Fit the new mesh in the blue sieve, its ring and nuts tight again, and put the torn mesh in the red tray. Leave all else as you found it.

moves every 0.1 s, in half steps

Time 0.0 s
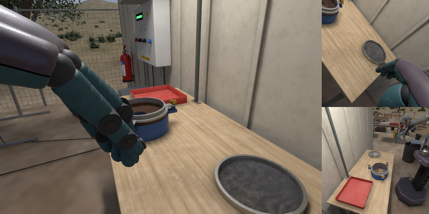C523 R478526274500600500573500568096t515488623i521606624m504606625r487607622l472604602e393432290

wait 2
Ri501500500r500489501l500498501
Ri502500500m501500500r500458494l502476507
Rm502500500r502436467l506446496
Rm502500500r503449447l507439468
Ri501500500r502476456l504462454
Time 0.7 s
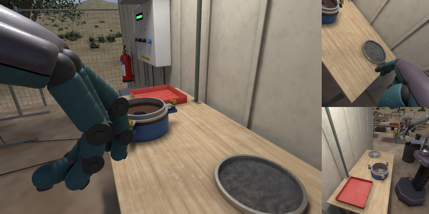C523 R478526274500600500573500568096t515488623i523606624m506606625r489543591l477551598e393432290

Rl502488463
Rl500500483
Rt500501500i500499500m500499500r500501495l501500494
Rt500512501i500485501m500488500
R500500500500502500500i500485501
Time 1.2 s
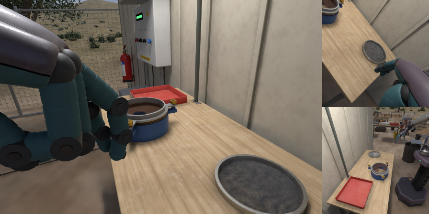C523 R478526274500600500573500568096t515489623i524604625m506606625r490540568l479539560e393432290

Rt500514501i500487500m500488500
Rt500512500i500489500m500488500
Rt500513500i500488500m500488500
Rt500513500i500488500m500488500
Rt500512500i500489500m500488500
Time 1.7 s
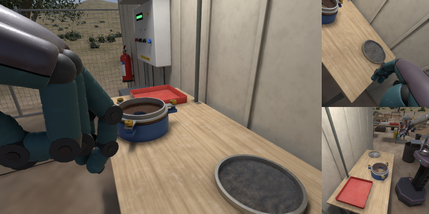C523 R478526274500600500574500568054t515512624i524579625m506583625r490540566l479539559e393432290

Rt500510500i500495500m500489500
Rt500502500i500496500m500495500
Rt500502500m500496500
Rt500503499i500497499m500497499 B501503499
Rt501518496i499491498m500491497r500500497l500501498 B505511497
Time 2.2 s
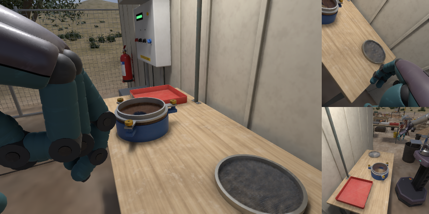C523 R478526274500600500574500568037t515520624i524572625m506572625r490540566l479539559e393432290

R498498502t500507499i500496500m500496499r500500499l500501500 B509523493
Rt501515497i499493499m500493498r500500497l500500498 B514534489
Rt499491502i501505501m500505502r500500501l500500501 B519544486
B523552484
Rr500500502 B525558482
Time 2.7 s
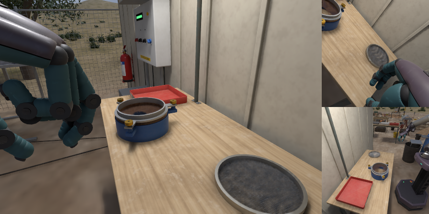C523 R471525289500600500576500565028t515526624i524569625m506570625r490540565l478539559e386432308

B526561481
Ri500501500 B527562480
B527562481
B525559481
B523554483
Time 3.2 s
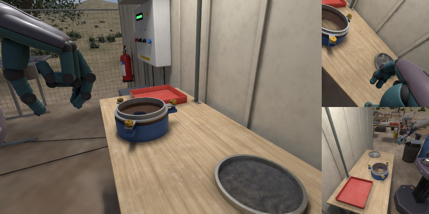C523 R460525315500600500581500559035t514522624i524572625m506572625r490540566l478540559e377432340

B520547485
B516538488
B512528491
B507517495
hold
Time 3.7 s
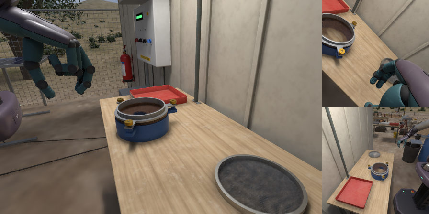C523 R455525331500600499583500556035t514522624i524572625m506572625r490540566l478540559e373432359

hold
hold
hold
hold
hold
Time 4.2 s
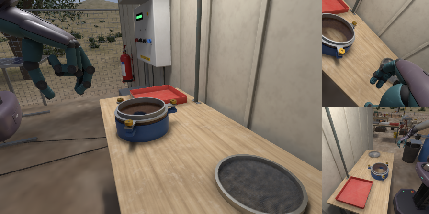C523 R455525330500600500583500556035t514522624i524572625m506572625r490540566l478540559e373432359

hold
hold
hold
R500500502
R500500508502500504500
R501500514504502506500
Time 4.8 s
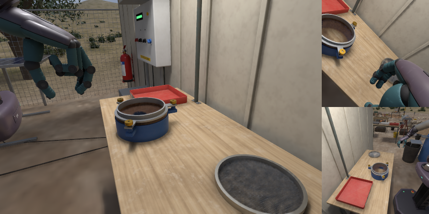C523 R455525331499600500583501556035t514522624i524572625m506572625r490540566l478540559e373432359

R503500522505502510500
R502502530507502514500
R504502540507504518500
R504502546507504522500
R503502552507506524500
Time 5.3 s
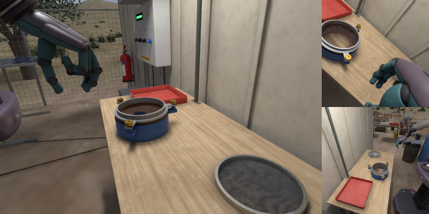C523 R455526339487599505584508554035t514522624i524572625m506572625r490540566l478540559e374432359

R503502558507508528500
R501502564506510532500
R501502570504512536500
R498502574502514538500
R498500576498516538500e522502509
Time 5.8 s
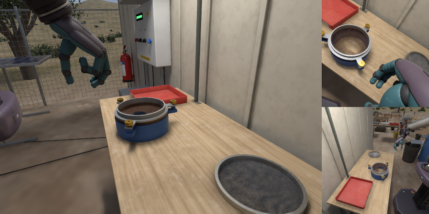C523 R455526351467594510584524549035t514522624i524572625m506572625r490540566l478540559e377432358

R496500578492520540500e521502513
R496500582488522539500e521502515
R496498582482524537500e521502515
R496498582478528535500
R496498582474530533500
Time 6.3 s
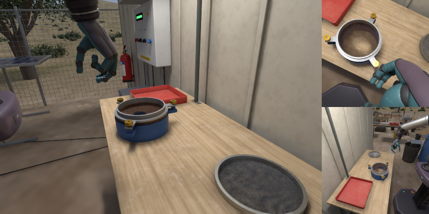C523 R453526370442581509579553530035t514522624i524572625m506572625r490540566l478540559e382433361

R494498584471532529500
R496498584465534522500
R496498584461536516500
R498496582460538508500
R498496582460538502500e512504535
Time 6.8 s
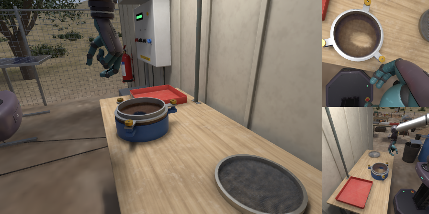C523 R452525387433574505574567495035t514522624i524572625m506572625r490540566l478540559e386434365

R498494582460538494500
R498494582461538488500
R500492580463538482500
R500490578465538476500
R500488578469538470500
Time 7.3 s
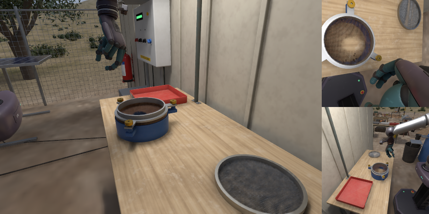C523 R453524404442582501574553458035t514522624i524572625m506572625r490540566l478540559e388435373

R498484576474536465500
R498484574478532463500
R498482572482530461500
R497480570486528461500
R495478566490526459500
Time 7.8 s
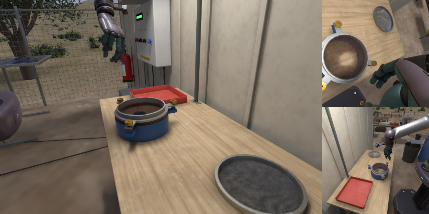C523 R454521419466594498572525435035t514522624i524572625m506572625r490540566l478540559e388436379

R493478562492524462500
R493478558496520464500
R493480552498518468500
R492482544501514470500
R492484538501512474500
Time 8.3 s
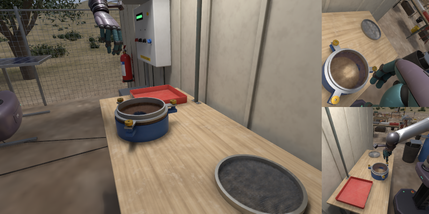C523 R453517431490599498566506425035t514522624i524572625m506572625r490540566l478540559e386436384

R493484530503510478500
R495488524503508484500
R495490516503504488500
hold
hold
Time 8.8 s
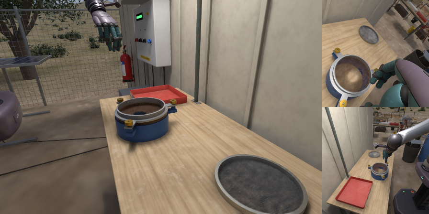C523 R453515436500600500563500423035t514522624i524572625m506572625r490540566l478540559e385437386

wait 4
R500498494
hold
hold
hold
R498498496
hold
hold
R500502496
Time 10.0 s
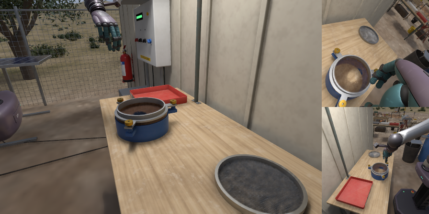C523 R453515435500600500563500423035t514522624i524572625m506572625r490540566l478540559e384436386

R500512498e500514504
R500526496e500530504
R498544498e498546502
R498558496e500554502
R498564496e502556504
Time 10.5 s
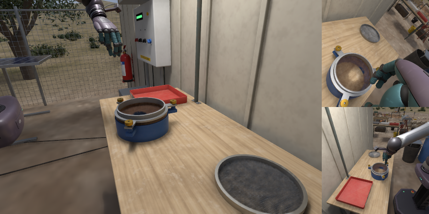C523 R453521435500600500563500423035t514522624i524572625m506572625r490540566l478540559e384442386

R500560496e502556502
R500558498e502556502
R500554498e502556500
R498554498e500556502
R498552496e500556500
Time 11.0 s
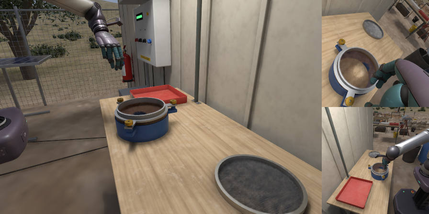C523 R453534435500600500563500423035t514522624i524572625m506572625r490540566l478540559e385454387

R498552496e500556500
R500552496e500556500
R500548496e500556500
R500538498e498552498
hold
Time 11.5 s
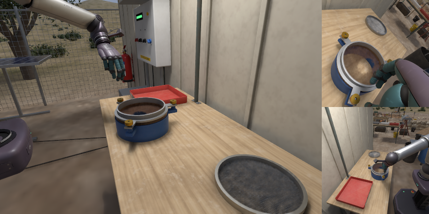C523 R453545435500600500563500423035t514522624i524572625m506572625r490540566l478540559e384466386

hold
hold
hold
R500484496
R500468496500502500500
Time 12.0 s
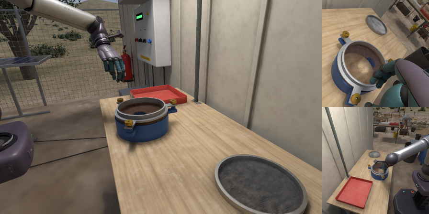C523 R453545435500600500563500423035t514522624i524572625m506572625r490540566l478540559e384467386

R500466496500508500500
R498484496500518500500
R500520496500544500500
R500552494500570500500
R500580490500596500500
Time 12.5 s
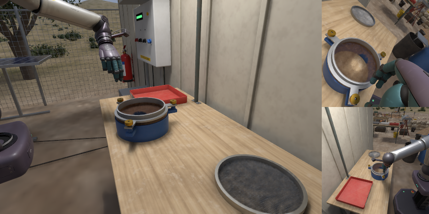C523 R453546435500600500540500408035t514522624i524572625m506572625r490540566l478540559e387469390

R500594490500606500500
R501586488500598498500
R500570490500578500500
R498540494500548500500
R500520496
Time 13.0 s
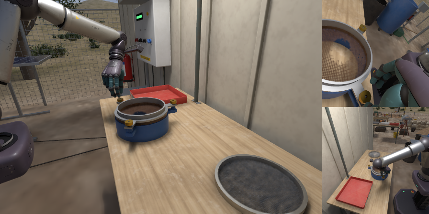C523 R453561434500600500483500401035t514522624i524572625m506572625r490540566l478540559e397478403

hold
R500500496
hold
hold
R500512498
R500526500
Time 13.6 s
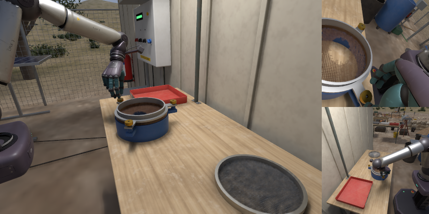C523 R453562433500600500482500402035t514522624i524572625m506572625r490540566l478540559e397478403

R500534500
R500530500
R498518498
hold
hold
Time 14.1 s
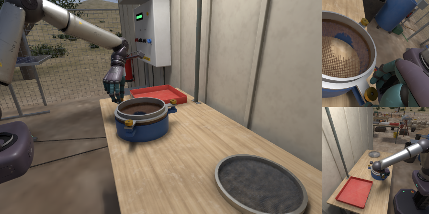C523 R453567434500600500482500402035t514522624i524572625m506572625r490540566l478540559e398480405

R500500498
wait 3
Rt501505500i500496500m500495500
hold
Rt500505500i500496500m500495500
Rt500504500i500496500m500495500
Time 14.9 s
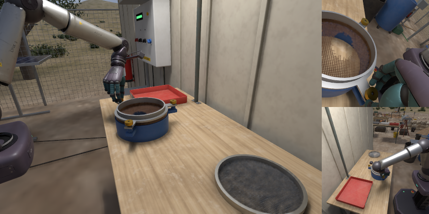C523 R453567434500600500482500402025t515527624i524567625m506566625r490540566l478540559e398480405

Rt500504500i500496500m500495500
Rt500499500i500496500m500495500
Ri500496500m500495500
Rt500502499i499500500m500499499
Rt501511498i499497499m500496498r500500499l501500499
Rt502519495i499493497m500493496r500500497l500500497
R500500498502494500500t502522493i499490496m500490495l501500497
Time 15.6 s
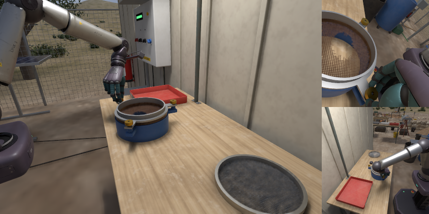C523 R453568434500600500482500402019t515529624i523564625m506562625r490540565l479540558e398480405

R500498496500464500500i499490497r500500497
R500498496500428500500m500490496r500500497l501501498
R500498496500394500500l500500498e458460452
R500498496500376500500i498490497r500500497l500500498
R500498498500366500500m499490496r500500497l500500498
